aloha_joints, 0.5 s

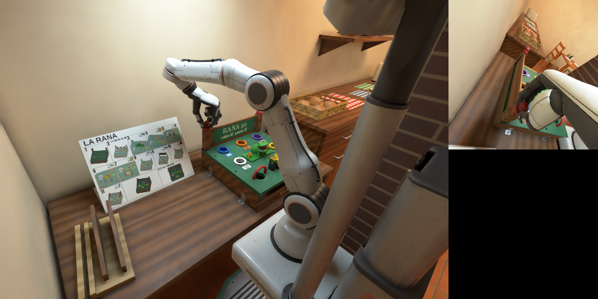R joints -9 27 71 -76 119 73, 654 -41 251, 0 -2 -100, -24 -97 2, 15, tips 11 48 175, 34 79 177, 8 89 178, -14 61 79, -31 59 72. Torso joints 386. Base. Camera -142 527 705, 64 -56 -52, -63 -77 5
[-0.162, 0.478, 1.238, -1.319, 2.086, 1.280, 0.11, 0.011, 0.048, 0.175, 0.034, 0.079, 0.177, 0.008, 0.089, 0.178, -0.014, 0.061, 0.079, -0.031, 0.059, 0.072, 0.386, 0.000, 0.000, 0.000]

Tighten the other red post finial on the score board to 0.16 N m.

[-0.154, 0.480, 1.218, -1.315, 2.119, 1.257, 0.15, 0.011, 0.045, 0.175, 0.034, 0.082, 0.177, 0.010, 0.092, 0.178, -0.014, 0.061, 0.079, -0.031, 0.059, 0.073, 0.386, 0.000, 0.000, 0.000]
